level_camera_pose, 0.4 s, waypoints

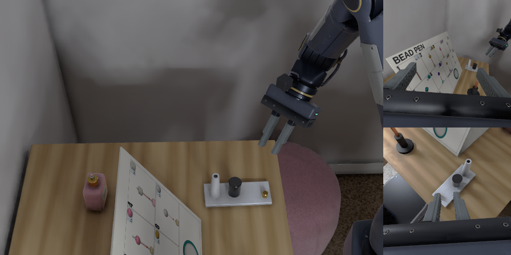R 172 913 733, -41 77 -49, -77 -1 64, 22. L 55 753 187, -37 13 92, 93 0 37, 110. Camera 1046, 0 76 65, 100 0 0
R543728433459577451423499564022 L514688297463513592593500537110

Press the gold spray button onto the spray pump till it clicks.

R553732431453576455431500572022
